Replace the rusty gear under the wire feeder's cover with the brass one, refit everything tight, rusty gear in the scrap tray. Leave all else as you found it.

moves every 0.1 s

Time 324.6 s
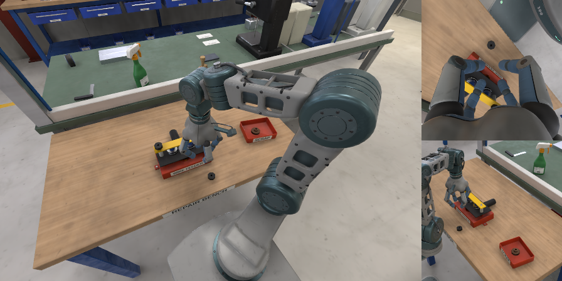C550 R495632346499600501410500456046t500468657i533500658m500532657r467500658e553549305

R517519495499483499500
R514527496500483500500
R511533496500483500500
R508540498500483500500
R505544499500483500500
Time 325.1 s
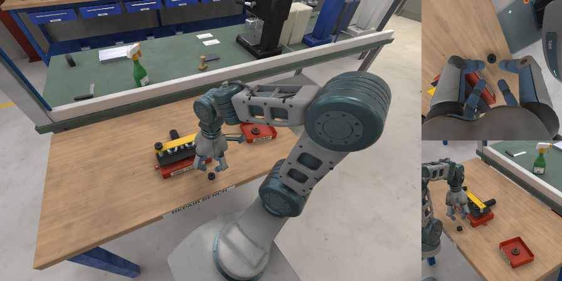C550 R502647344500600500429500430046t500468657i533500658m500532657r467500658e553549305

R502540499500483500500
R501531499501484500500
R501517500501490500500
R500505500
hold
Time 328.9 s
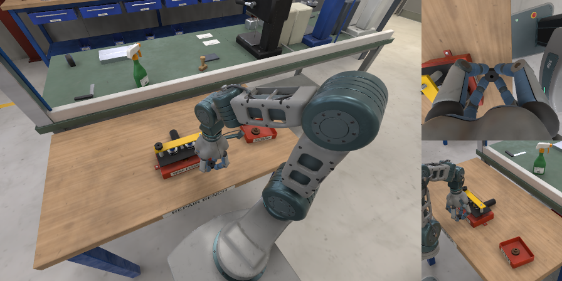C550 R502645345500600501454500411023t500479656i521500657m500521657r479500657e553549304

R497457507499474500500
R496468511500473499500
R493481518500473499500
R490492527500474499500
R486499538500474500500
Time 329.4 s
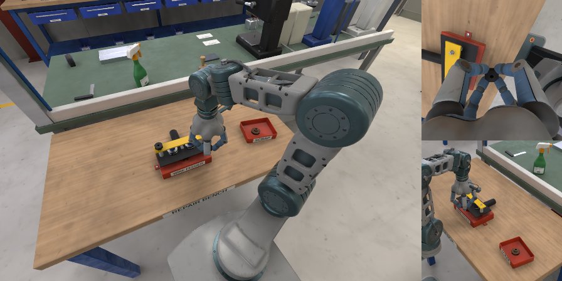C550 R499633354500600500501500400023t500479656i521500657m500521657r479500657e551549306

R483500546500474500500
R483500549500474500500
R484502546501476500500
R488505532501485500500
R493508516501494500500
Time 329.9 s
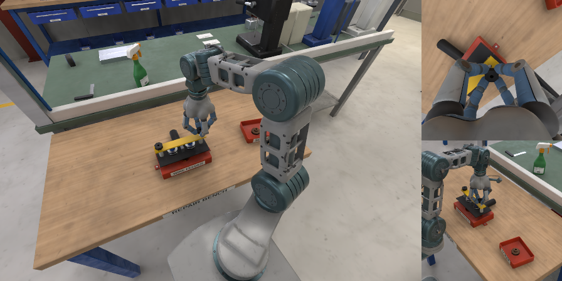C550 R491634375501600499538499407023t500479656i521500657m500521657r479500657e537552322

R498506506
hold
hold
hold
R499501499
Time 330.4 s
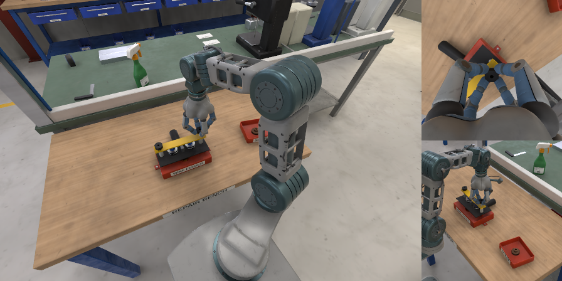C550 R491636376500600500538500408023t500479656i521500657m500521657r479500657e536552323

R498503499
R498506499
R499508500t500522488i465499477m500467477r536499476
hold
hold
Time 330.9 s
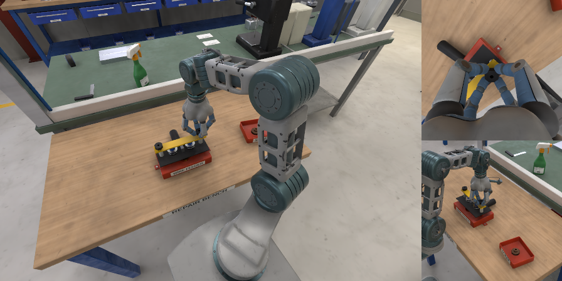C550 R490637376500600500538500408022t500479656i521500657m500521657r479500657e535552324

R500499500
R501494500i465499477r536499476
R500494501i465499477r536499476
R500496500i465499477r536499476
Ri465499477r536499476
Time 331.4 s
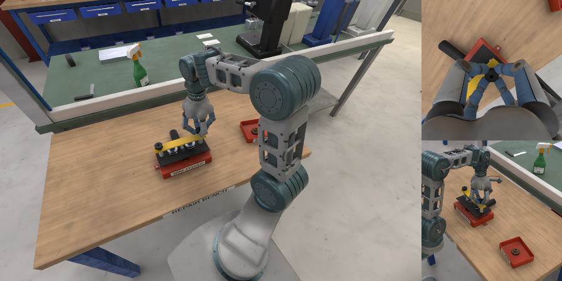C550 R490635376500600500538500407023t500479656i521500657m500521657r479500657e535552323

Ri465498477r536499476
Ri465498477r536498476
Ri465498477r536498476
Ri465498477r536498476
R500502501i465498477r536498476
R500504501i465498477r536498476e502504501
R500506500i465498477r536498476
R501507499i465498477r536498476
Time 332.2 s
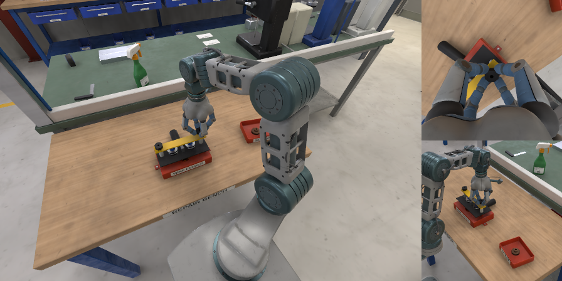C550 R490637376500600500538500407023t500479656i521500657m500521657r479500657e536553323

R500505500i465498477r536498476
Ri465498477r536498476
Ri465498477r536498476
Ri465498477r536498476
R500499500500501500500t500525485i460498472m500462472r540498470
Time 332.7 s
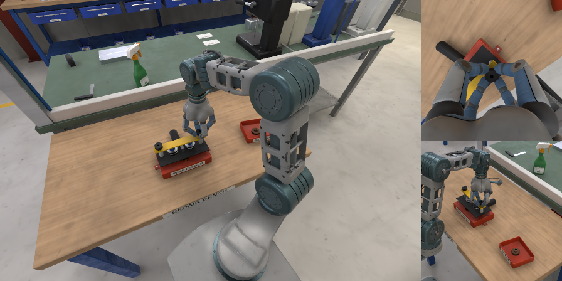C550 R491638376500600500538500407023t500479656i521500657m500521657r479500657e536553324

R500500500500508500500t500527483i457498468m500459469r543498467
R499500500500517500500t500528483i457498467m500459468r544498466
R500499500500533500500i457498467r544498466
R500499500500547500500i457498467r544498466
R500500500500553500500i457498467r544498466
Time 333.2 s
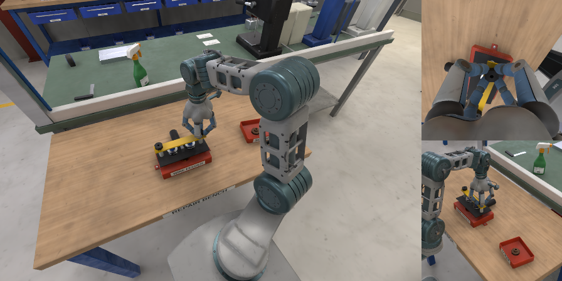C550 R491638376500600500483500401022t500479656i521500657m500520656r480500657e536553324

R500500500500554500500i457498467r544498466
R500500500500554500500i457498467r544498466
R500500500500554500500i457498467m500459467r544498465
R500500500500554499500i457498467r544498465
R500500500500554499500i457498467r544498465
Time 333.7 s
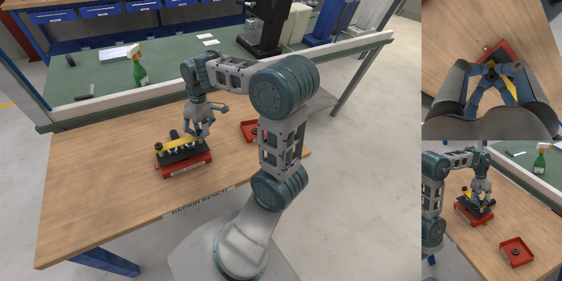C550 R490638376500600500413500451022t500479656i521500657m500520656r480500657e535552324

R500500500500554500500i457498467r544498466
R500500500500555500500i457498467r544498466
R500500500500555500500i457498467r544498466e501502501
R500500500500554500500i457498467r544498465
R501499500500554500500i457498467m500459468r544498466
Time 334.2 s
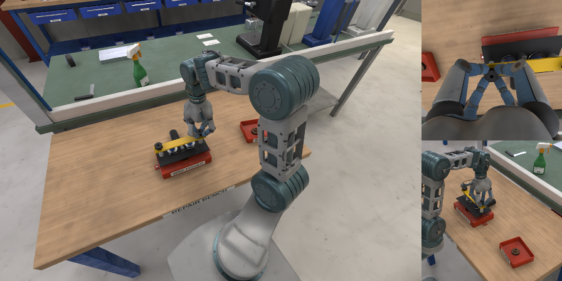C550 R490639376500600500417500556022t500479656i521500657m500520656r480500657e535552324

R500500500499554500500i457498467r544498465
R500500500500554500500i457498467r544498466
R500500500500554500500i457498467r544498465
R500500499500555500500i457497467r544498465
R500500499500555500500i457497467r544497465
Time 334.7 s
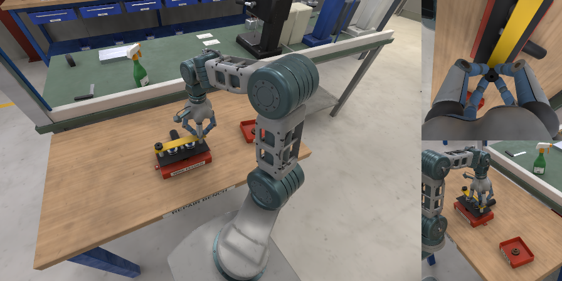C550 R491639376500600500502500600022t500479656i521500657m500520656r480500657e534552323

R500500499500554500500i457497467r544497465
R500500499500554500500i457497467r544497465
R500500499500554500500i457497467r544497465e501501500
R500500499500554500500i457497467r544497465
R500500500500554500500i457497467r544497465
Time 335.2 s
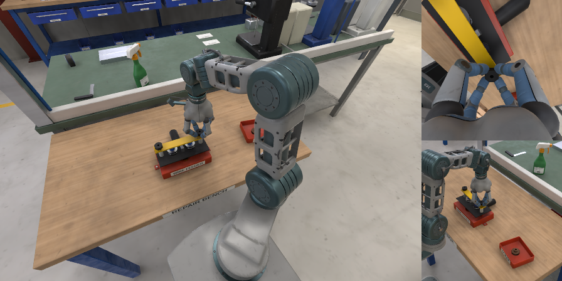C550 R491638376500600500585500552022t500479656i521500657m500520656r480500657e534551323

R499500500500555500500i456497467r544497466
R499500500500555500500i457497467r544497465
R499500500500554500500i457497467r544497465
R499500500500554500500i457497467r544497465
R499500500501552500500t500522488i465498477m500467478r535498476e501500499
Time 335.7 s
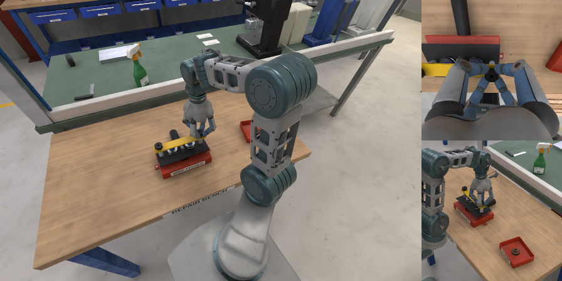C550 R491639376500600500590500457022t500479656i521500657m500520656r480500657e533551323

R499500500501537500500t500508497i487499494m500488494r513499494
R500500500500518500500t500499500i501500500m500501500r499500500
R499500500500499500500t500497500i503500500m500503500r497500500
R500500500500484500500t500495500i505500500m500504500r495500500
R500500500500467500500t500491500i509500500m500508500r490500500
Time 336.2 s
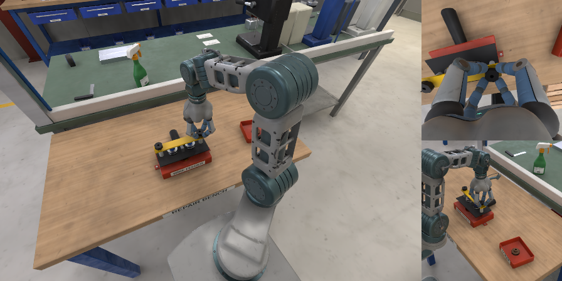C550 R490638376500600500586500449031t500475657i525500657m500525657r475500657e533551323

R500500500500453500500m500508501
R500500500500446500500t500496501i505500500r494500500
R500500500500445500500m500502500r498500500
R500500500500445500500
R500499500500445500500
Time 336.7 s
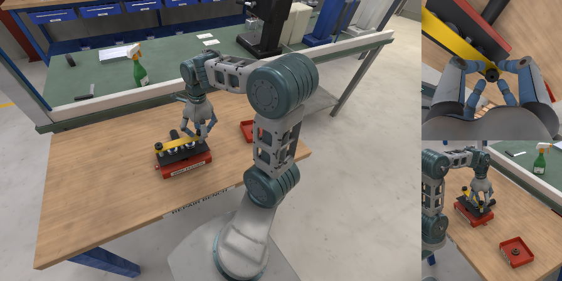C550 R490638376500600500594500535043t500469658i531500658m500531657r468500658e534551323

R500499500500445500500
R500500500500445500500
R500500500500445500500
R500500500500445500500
R500500500500445500500
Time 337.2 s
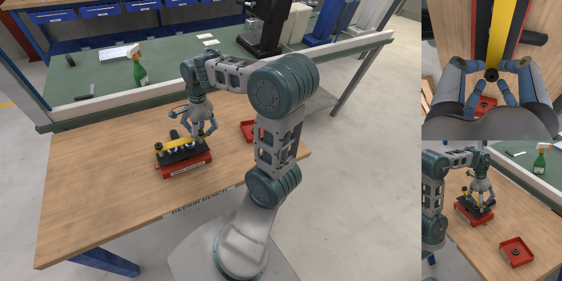C550 R490638376500600500510500599043t500469658i531500658m500531657r468500658e534551323

R500500500500445500500m500501500
R500499500500445500500e503503502
R500499500500444500500
R501500500500444500500
R500500501500445500500
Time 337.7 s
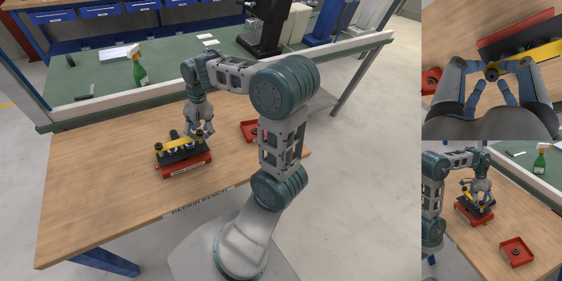C550 R490638376500600500427500568043t500469658i531500658m500532657r468500658e535552324

R499500500500445500500
R500500500500445500500
R500500500501445500500
R500500500501445500500
R500499499500445500500
